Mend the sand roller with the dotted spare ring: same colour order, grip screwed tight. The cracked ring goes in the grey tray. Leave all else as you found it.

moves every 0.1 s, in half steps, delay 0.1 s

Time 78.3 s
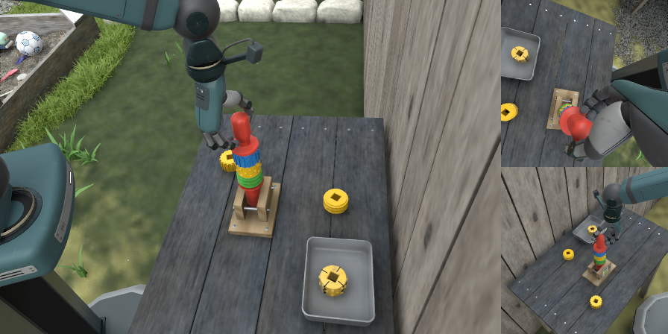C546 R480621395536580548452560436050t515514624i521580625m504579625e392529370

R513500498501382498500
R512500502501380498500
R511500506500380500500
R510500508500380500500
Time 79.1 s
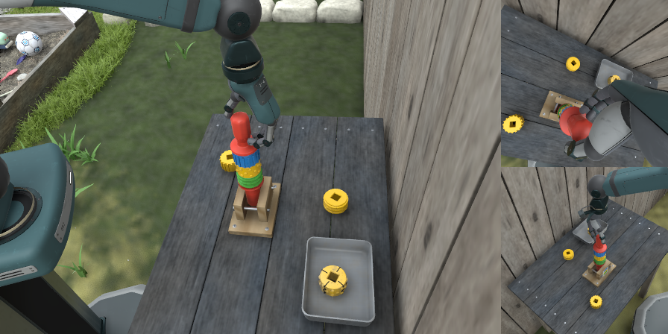C546 R481621396443580520575560473050t515514624i521580625m504579625e406535373

R498498512500382500500
R493500513500380500500
R492500510500380500500
R490500509500382500500
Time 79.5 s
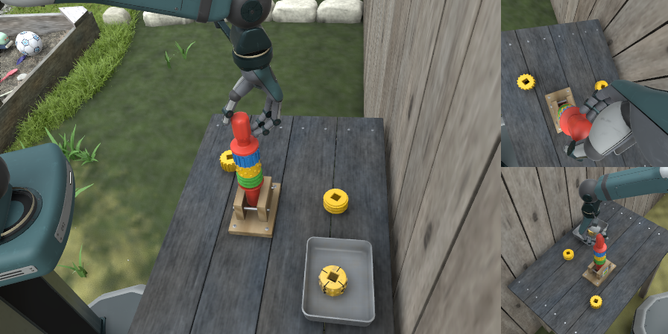C546 R481621397445580475572560534050t515514624i521580625m504579625e408536375

R489500507500382500500
R486500504500380500500
R485498499500380500500
R486498497500380500500
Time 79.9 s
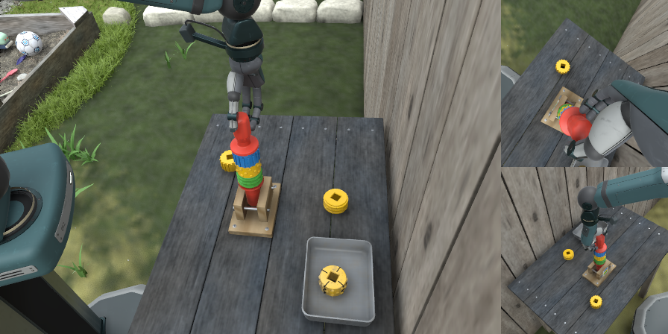C546 R480621397485580442520560577050t515514624i521580625m504579625e405535377

R489500496499382502500
R490500492499382502500
R491500490500382500500
R494500487500380500500
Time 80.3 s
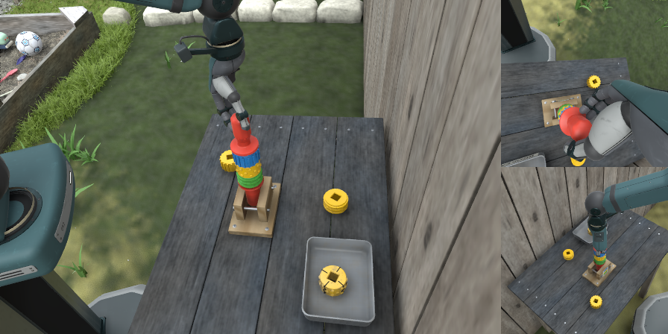C546 R479621397540580455446560559050t515514624i521580625m504579625e397531375

R496500486500382500500
R498500489500394500500
R499500491500414500500t500506500i500494500m500494500
R502500494500450500500t500502500i500497500m500497500
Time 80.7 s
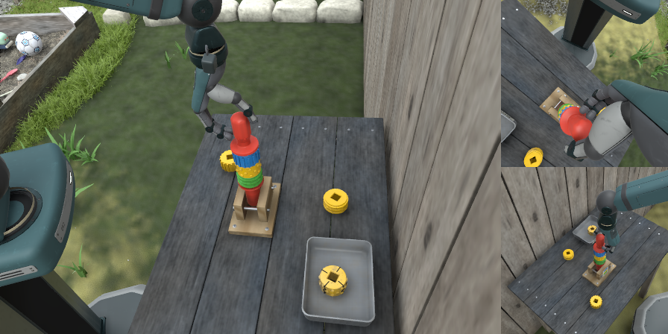C546 R479621396560580494421560508050t515514624i521580625m504579625e393530373

R503500499500482500500t500509499i500495499m500497499
Rt501519496i500491498m500496498
Rt502530492i499483496m500492497
Rt502530492i499483497
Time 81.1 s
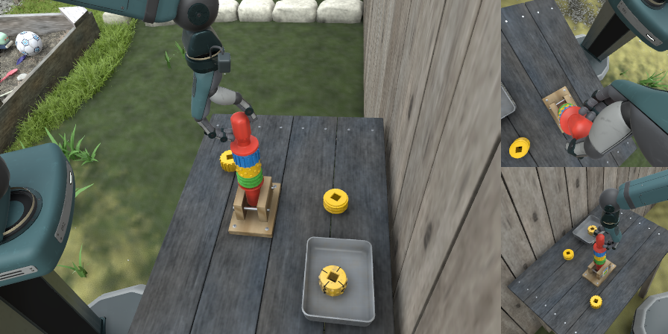C546 R480621396560580508421560490040t516519624i521574625m504575624e392529372

Rt502531491i499481496m501490498
hold
hold
hold
hold
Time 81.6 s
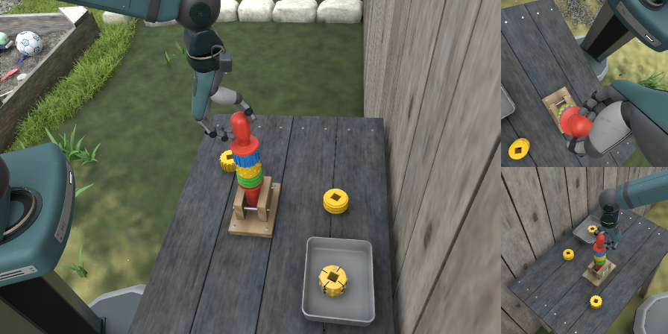C546 R479621396559580507420559490038t516520624i521573625m504574625e393529372

R497500503501534498500
R497500508501572498500
R498502512501600498500
R502502513501614498500
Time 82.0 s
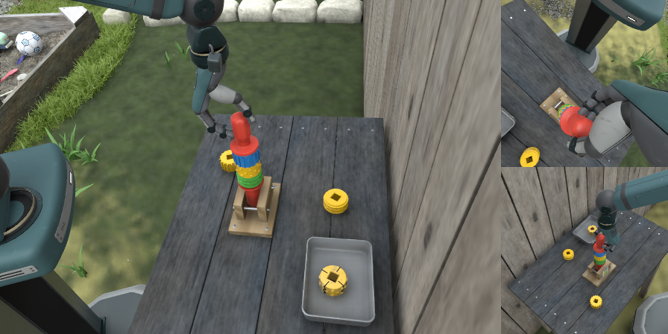C546 R479621396558581487421559516038t515520624i521573625m504574625e394530373

R504502514501620498500
R506502513499620497500
R509502510499622497500
R512502508499622497500
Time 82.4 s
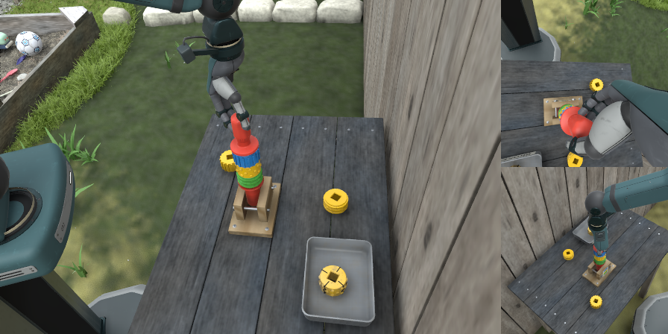C546 R479621397521580444469560574038t515520624i521573625m504574625e402534377

R513502505499622497500
R514502503501620498500
R513502498501620498500
R512502496500620500500
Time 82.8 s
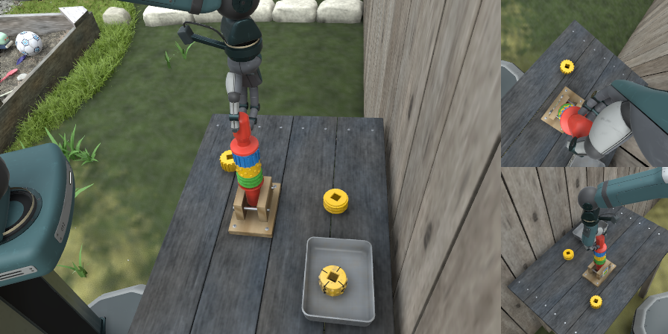C546 R480621397477580444531560574039t515520624i522573625m504574625e406536377

R511502493500620500500
R510502491500622500500
R508502488499620502500
R507502487499620502500
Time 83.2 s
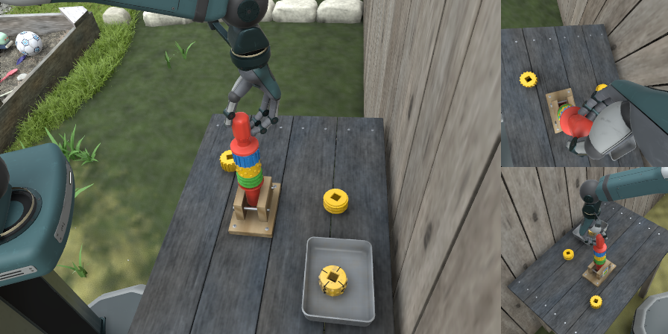C546 R480621397443581483577559523038t515520624i522573625m504574625e407536375

R503502486499620502500
R499502485501620503500t504531490m500489497
R496502486501620503500
R494502487501620503500
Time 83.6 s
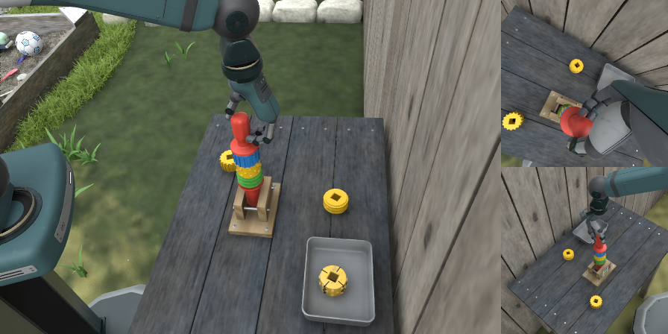C546 R481621396451581534567559456038t515520624i521573625m504574625e404534372

R491502490501620503500
R490502492501620504500
R487500495501618504500
R486500497501620503500
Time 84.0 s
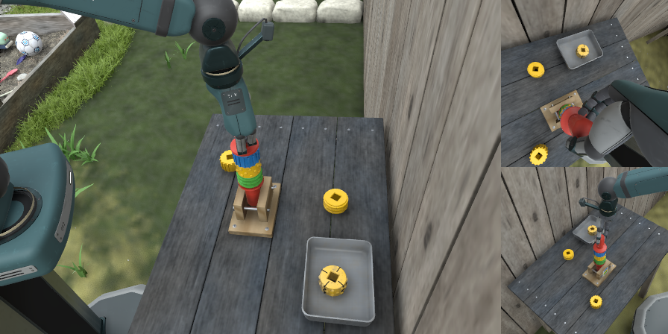C546 R481621396495580560508560421038t516520624i521573625m503574625e397531370

R487500502500620500500
R486500504500618500500
R490502505500606500500
R492500506500586500500t502524494i499486497m501492498
